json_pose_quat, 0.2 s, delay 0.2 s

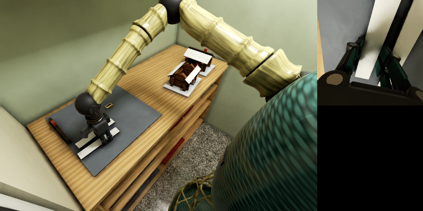R 673 69 31, 0 0 -100, 97 -24 0, 35. Base. Camera 285 261 639, 33 -61 -73, -87 -50 3
{"arm": {"position": [0.673, 0.069, 0.031], "rotation": [0.001, 0.788, 0.616, -0.001], "gripper": 0.035}, "base": [0.000, 0.000, 0.000]}

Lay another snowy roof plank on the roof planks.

{"arm": {"position": [0.673, 0.068, 0.044], "rotation": [0.002, 0.788, 0.615, 0.000], "gripper": 0.025}}
